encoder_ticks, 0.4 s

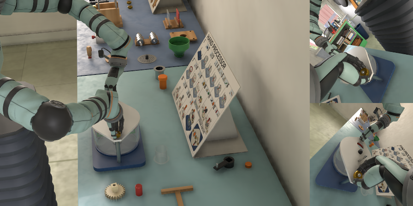R joints 65 57 -87 108 83 -36 9, 414 -104 137, -1 0 -100, 37 93 -1, 19, tips 13 24 104, 20 55 105, 5 55 105. L joints 62 48 -76 89 131 -67 -55, 414 107 136, 0 -1 -100, 36 93 -1, 19, tips 12 -24 104, 20 -56 105, 4 -55 105. Torso joints 375. Base. Camera 402 -1394 1082, 9 83 -55, 99 -13 -4
2788,2692,1063,3273,2989,1640,2147,19,13,24,104,20,55,105,5,55,105,2752,2596,1181,3061,3535,1289,1419,19,12,-24,104,20,-56,105,4,-55,105,375,0,0,2048

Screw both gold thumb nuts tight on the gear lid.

2725,2689,1129,3339,2745,1523,2551,4,15,47,95,18,44,101,5,44,100,2785,2542,1170,2981,3632,1125,1291,4,14,-46,96,18,-45,101,5,-45,101,374,0,0,2048
